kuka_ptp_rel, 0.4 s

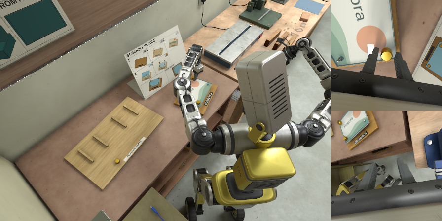R joints 89 55 -67 84 -66 88 -8, 501 -229 209, 10 58 -81, 67 -64 -37, 43. L joints 90 12 -87 40 88 -91 -27, 610 151 61, 0 0 -100, 81 58 0, 35. Torso joints 390. Base. Camera -334 401 1030, 58 -5 -81, -8 -100 0

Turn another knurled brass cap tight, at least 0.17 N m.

R: PTP_REL {A1 -0.09, A2 0.05, A3 -0.02, A4 0.07, A5 -0.01, A6 -0.09, A7 -0.05}
L: PTP_REL {A1 -0.05, A2 0.17, A3 -0.17, A4 0.38, A5 0.02, A6 0.10, A7 48.22}
